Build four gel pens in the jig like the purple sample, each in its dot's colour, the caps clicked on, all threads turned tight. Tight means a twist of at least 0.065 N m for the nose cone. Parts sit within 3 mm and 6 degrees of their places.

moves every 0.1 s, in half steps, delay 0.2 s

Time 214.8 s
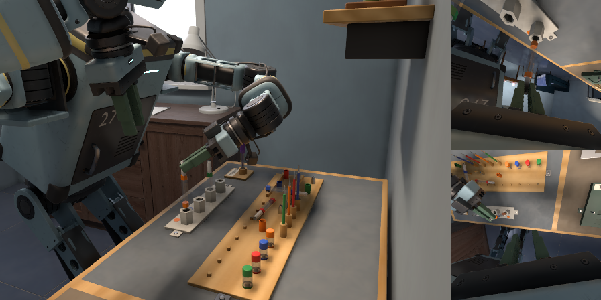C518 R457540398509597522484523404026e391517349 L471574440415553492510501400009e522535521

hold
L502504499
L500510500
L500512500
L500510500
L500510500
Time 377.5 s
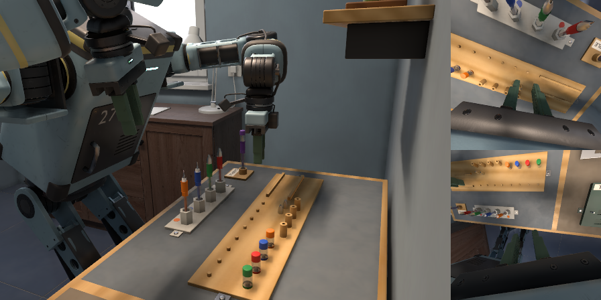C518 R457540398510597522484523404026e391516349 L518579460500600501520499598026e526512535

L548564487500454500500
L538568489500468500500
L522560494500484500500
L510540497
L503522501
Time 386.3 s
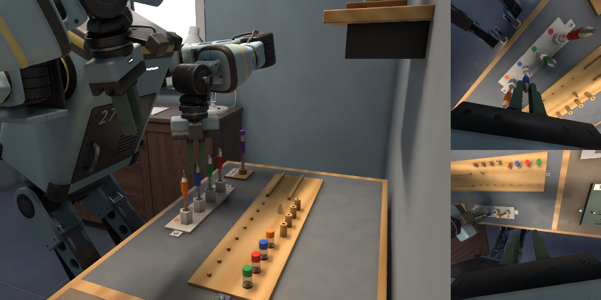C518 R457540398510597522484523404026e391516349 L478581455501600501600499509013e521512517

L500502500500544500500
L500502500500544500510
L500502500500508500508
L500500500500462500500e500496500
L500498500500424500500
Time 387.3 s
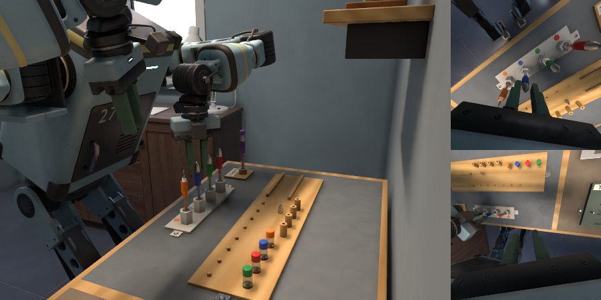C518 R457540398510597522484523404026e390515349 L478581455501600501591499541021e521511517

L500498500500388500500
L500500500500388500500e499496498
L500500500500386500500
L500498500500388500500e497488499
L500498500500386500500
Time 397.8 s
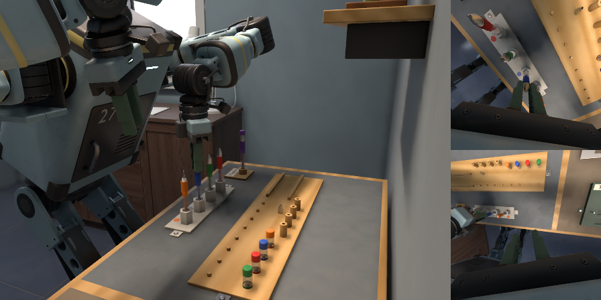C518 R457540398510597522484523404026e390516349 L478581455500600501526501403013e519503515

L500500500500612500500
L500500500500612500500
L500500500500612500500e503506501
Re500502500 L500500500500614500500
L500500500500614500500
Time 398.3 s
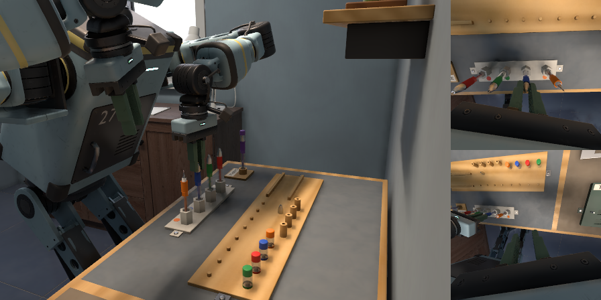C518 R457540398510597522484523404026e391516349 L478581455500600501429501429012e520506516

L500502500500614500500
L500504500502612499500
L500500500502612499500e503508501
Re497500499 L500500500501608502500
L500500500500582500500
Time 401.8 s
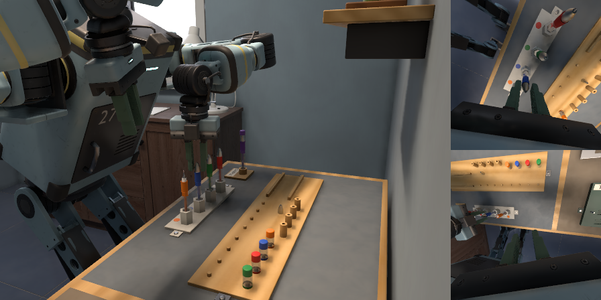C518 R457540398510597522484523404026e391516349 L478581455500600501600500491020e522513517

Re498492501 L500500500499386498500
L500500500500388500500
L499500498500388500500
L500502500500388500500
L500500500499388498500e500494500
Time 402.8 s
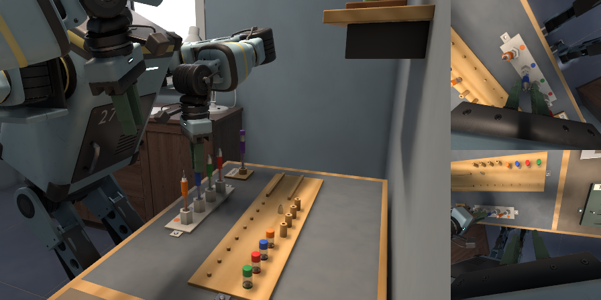C518 R457539398510597522484523404026e390516349 L478580455501600501454500589020e521510517

L500498500500388500500
L498498501500386500500
L500500500500386500500e500494500
L500500500500388500500
L500498500500388500500e497486499
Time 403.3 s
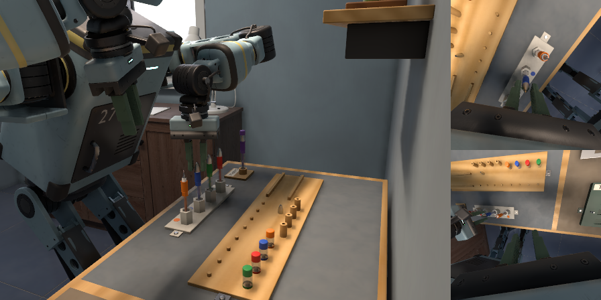C518 R457540398510597522484523404026e390516349 L478581455500600501400500501020e521508516

L500498500500388500500
L500502500500388500500
L500502500500386500500e499490498
L500500500500386500500
L500500500500388500500
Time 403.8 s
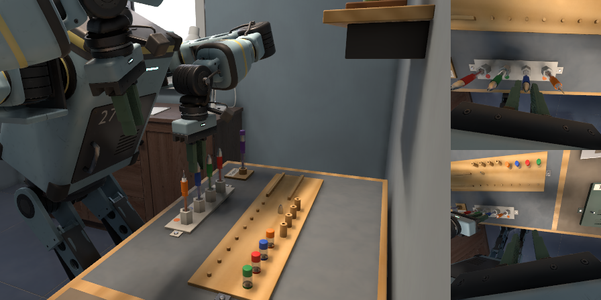C518 R457540398509597522484523404026e390516349 L478581455500600501451501413020e520506516

L500500500500392500500e496488498
L500500500500410500500
L500500500499436498500
L500500500500466500500
hold
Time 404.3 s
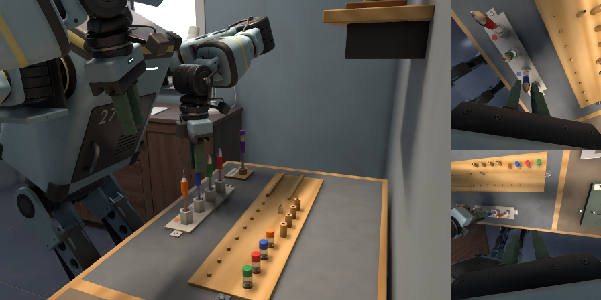C518 R457540398510597522484523404026e390516349 L478581455500600501543501410020e519503515

hold
hold
L500500500500524500480
L500500500500552500500
L500500500500580500500e499502498
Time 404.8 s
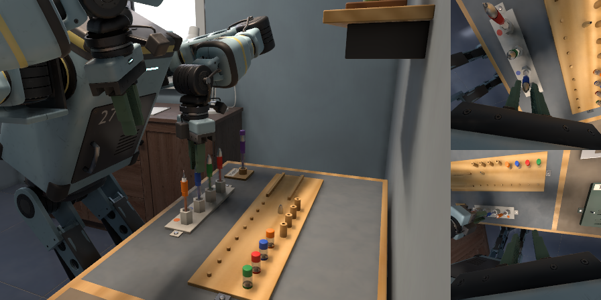C518 R457540398510597522484523404026e390516349 L478581455500600501549501413020e519502515

L500500500500602500500
L500500500500610500500
L500500500500612500500
L500500500500612500500e503506501
L500500500500612500500
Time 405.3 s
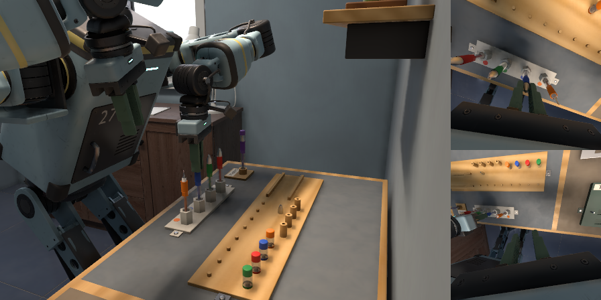C518 R457540398510597522484523404026e390516349 L478581455501600501465501406012e520505516

L498500501500612500500e500506500
L500500500500610500500
L500502500501580502500
L500504500501552502500
L500500500500540500500
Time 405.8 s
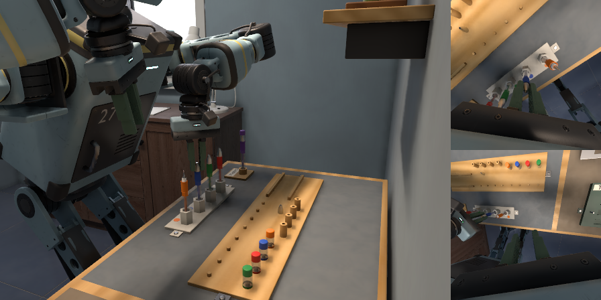C518 R457540398510597522484523404026e390515349 L478581455500600501402501482012e520507516

L500500500500538500500
L500500500500538500500
L500500500500542500500e499498498
L500500500500568500500
L500500500500598500500
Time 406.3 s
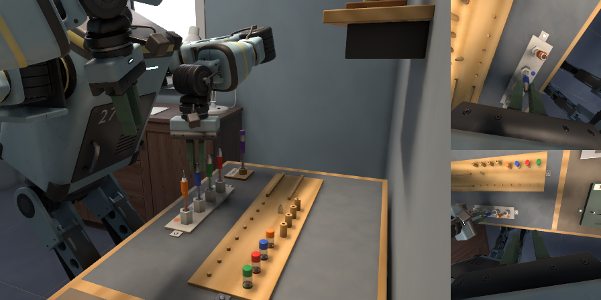C518 R457540398510597522484523404026e390516349 L478581455500600501402500521012e521509516

L500500500500610500500e500502500
L500500500500612500500
L500500500500614500500
L500500500500612500500e500502500
L500500500500614500500
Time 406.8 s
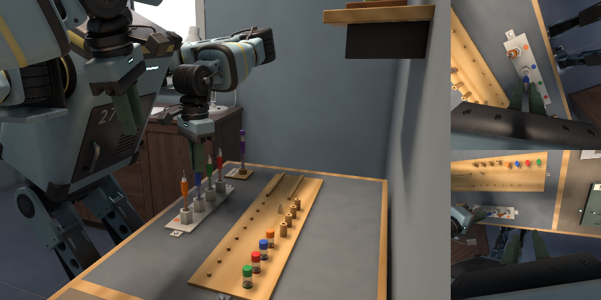C518 R457540398510597522484523404026e390516349 L478581455500600501460499591012e521509516

L500500500500612500500
L501502502500612500500
L500502500500608500500e501500502
L500500500500582500500
L500500500500554500500
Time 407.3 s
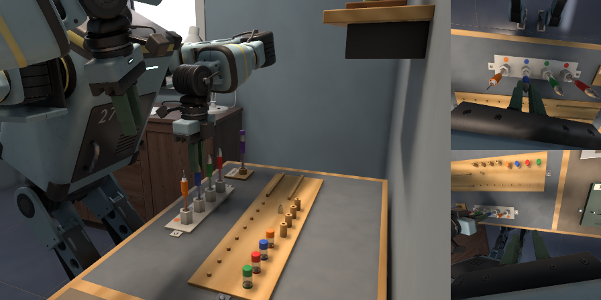C518 R457540398509597522484523404026e390515349 L478581455500600501561499579012e521512517

L500500500500540500500
L500500500500538500500
L500500500500538500500
L500500500500542500500
L500500500500568500500
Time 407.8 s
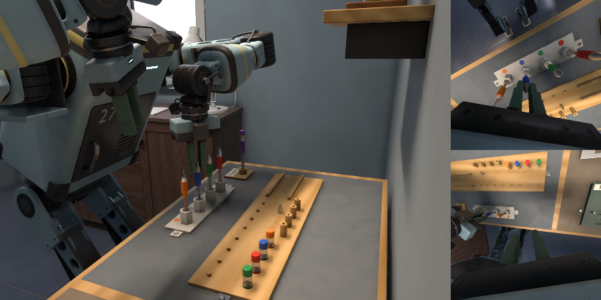C518 R457540398509597522484523404026e390515349 L478581455500600501591499541012e521512517

L500500500500490500500e500500500
hold
hold
hold
hold
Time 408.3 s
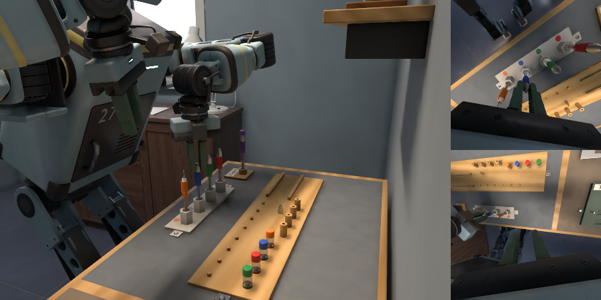C518 R457540398510597522484523404026e390515349 L478581455500600501594499534012e521512517

L500500500500514500500
L500500500500528500500
L500500500500532500500
L500500500500530500500
L500500500500518500500
L500500500500506500500
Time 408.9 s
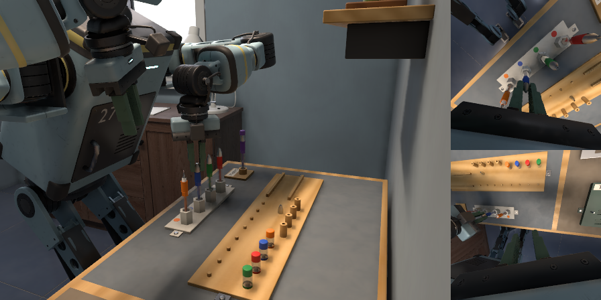C518 R457540398509597522484523404026e390515349 L478581455500600501598499520012e521513517

hold
hold
L500500500500500500514
hold
hold
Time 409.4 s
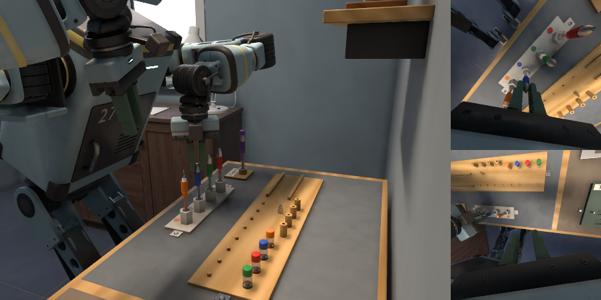C518 R457540398510597522484523404026e390515349 L478581455500600501600499509012e521513517

hold
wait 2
L500478500
L503458501
L513452499500496500500
L528460497500488500500e502472515
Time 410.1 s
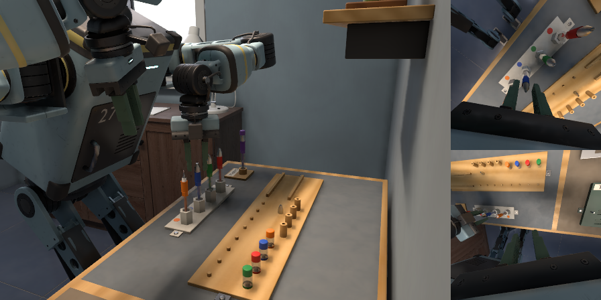C518 R457540398509597522484523404026e390515349 L478579455501600501600499509026e521512517

L554476493500472500500e506484522
L577494488500454500500e508496525
L583508489500442500500e508502525
L581514491500438500500
L576524491500436500500
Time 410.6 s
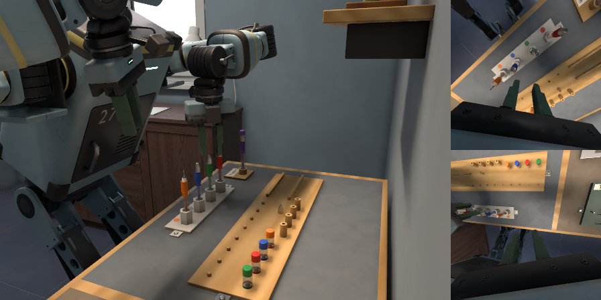C518 R457540398509597522484523404026e390516349 L490571453500600501595499530026e523507522

L574530490500434500500
L571532490500434500500
L569538491500434500500e502514499
L568546492499436498500
L565554491499442498500
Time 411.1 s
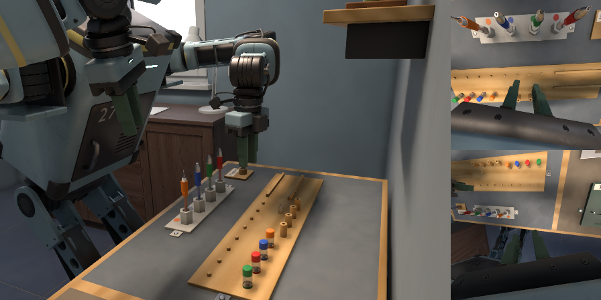C518 R457540398509597522484523404026e390515349 L511578451499600501560500580026e524512525

L557566493499454498500
L546574495500466500500
L528564497500482500500
L511544498
L502524499
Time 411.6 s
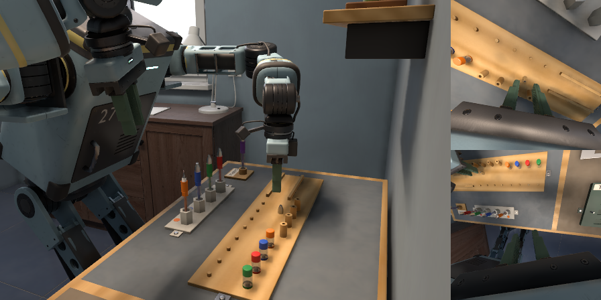C518 R457540398510597522484523404026e390515349 L526592449500600501517499599026e524521523

hold
hold
hold
Re506512499 L500510500e504512502
L500522500
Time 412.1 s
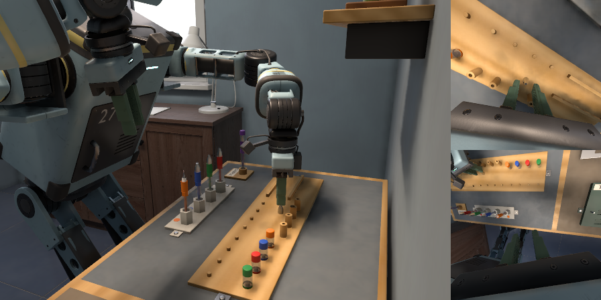C518 R457540398510597522484523404026e390515349 L529600448500600501512499599026e523525522

L500526500
L502522499
L498524501
L500516500
hold
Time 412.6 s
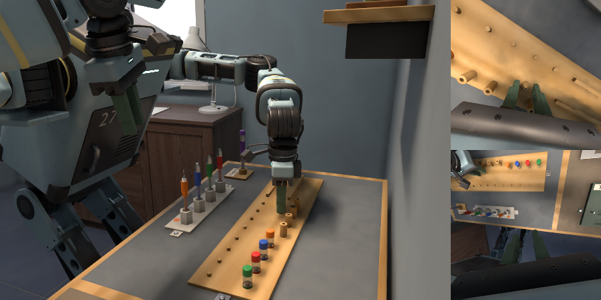C518 R457540398510597522484523404026e391517349 L529606449500600501512499599026e524529522

hold
L500500500500500500474
hold
hold
hold
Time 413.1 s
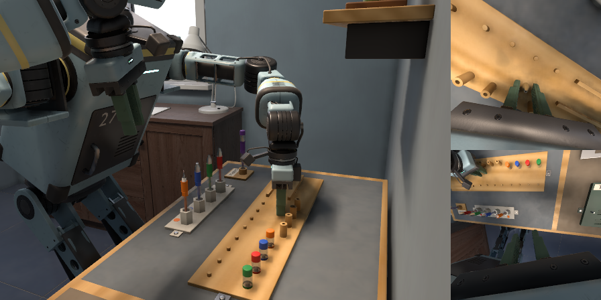C518 R457540398510597522484523404026e391517349 L529608448500600501512499599017e523530522

hold
hold
L500480500
L497458499500496500500
L489436497500484500500
L476422496502470499500e503452501
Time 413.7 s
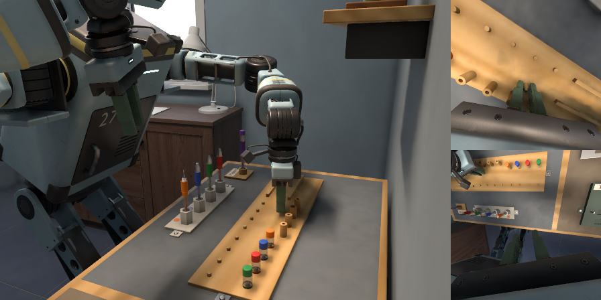C518 R457540398509597522484523404026e391517349 L529605448500600501512500599013e524530522

L464420494500458500500e501446502
L452426494500450500500
L446434493500446500500
L440442490501442502500
L435448490501440502500
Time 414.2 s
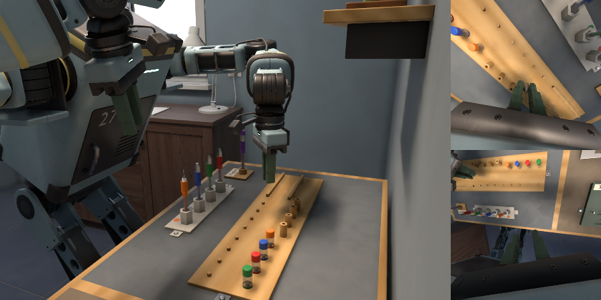C518 R457540398510597522484523404026e391517349 L520584447501600500476500597013e524518523

L433452490500442500500e490462483
L431460491500442500500e488464480
L427464488501442502500e486466473
L422468487501444502500
L417474487500448500500
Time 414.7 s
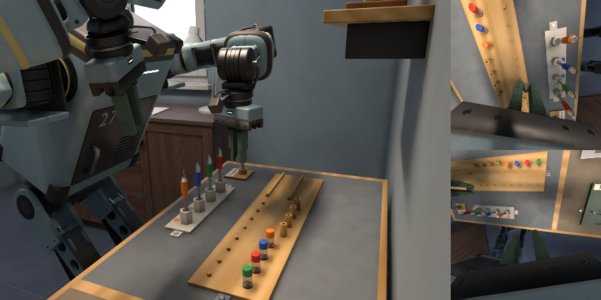C518 R457540398510597522484523404026e391517349 L501571444501600501428500569013e522508519

L413482488500452500500
L410492487498460501500
L420514488498476501500e476492461
L440532490
L468538494
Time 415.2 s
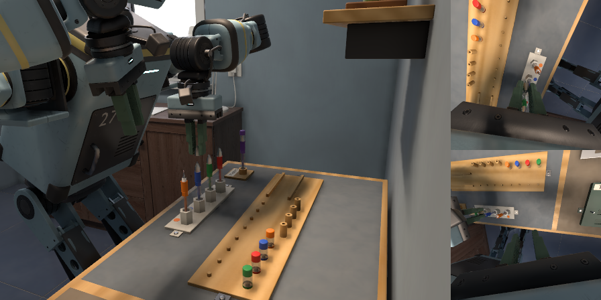C518 R457540398509597522484523404026e391517349 L478567441501600500405501532013e516502509

L490536499
L498522501
hold
hold
hold
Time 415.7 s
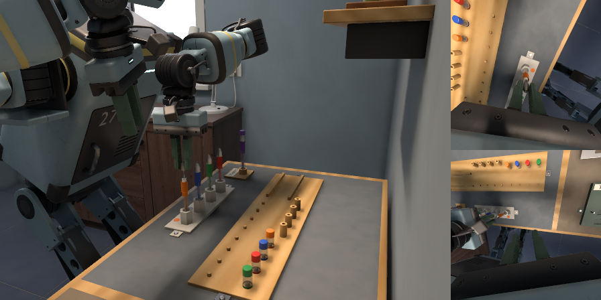C518 R457540398509597522484523404026e391517349 L472574440500600500405500531013e513504503

L502502499
L503506501
L500508500
L500510500
L500510500
L500510500
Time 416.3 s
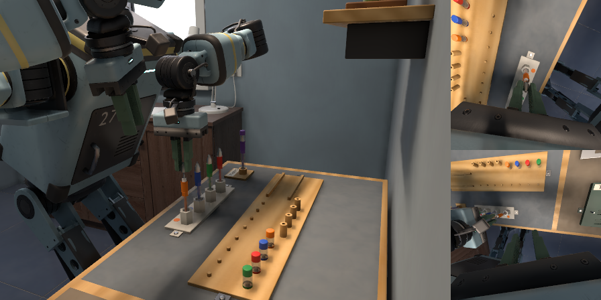C518 R457540398510597522484523404026e391517349 L472576440501600500405500531013e513505503

L500510500
L500510500
L500508500
L500508500
L500510500
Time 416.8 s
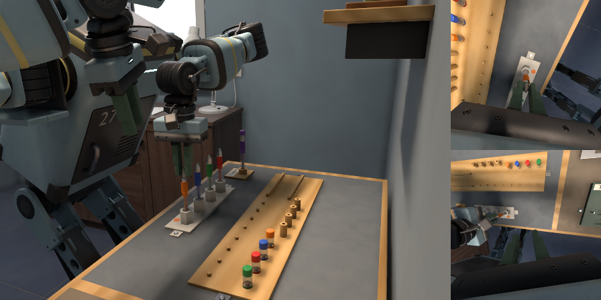C518 R457540398510597522484523404026e391517349 L472579440500600500405500531013e513507503

L500510500
L500508500
hold
hold
L500502500500522500500
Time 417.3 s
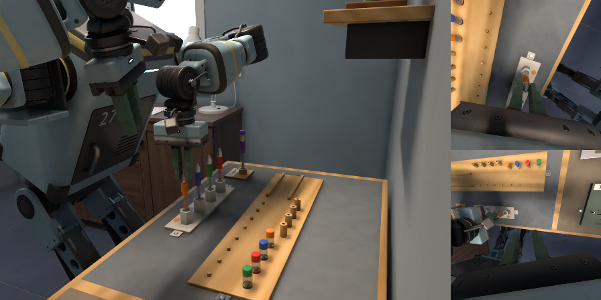C518 R457540398510597522484523404026e391517349 L472581440500600500405500531013e513508502

L500502500500548500500e499500498
L500502500500574500500
L500502500500588500500
L501502502500574500500
L500502500500550500500
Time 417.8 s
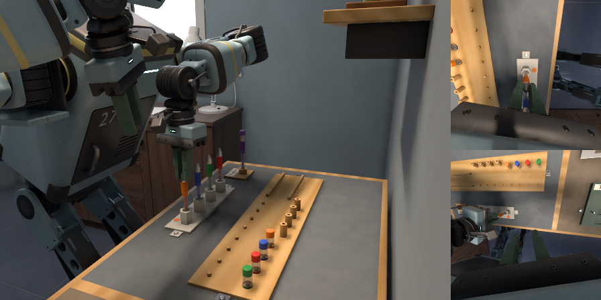C518 R457540398510597522484523404026e391517349 L472581440500600500426500567013e513509502

L500502500500538500500
L500502500500536500500e499500498
L500502500500534500500
L500502500500540500500
L500502500500566500500
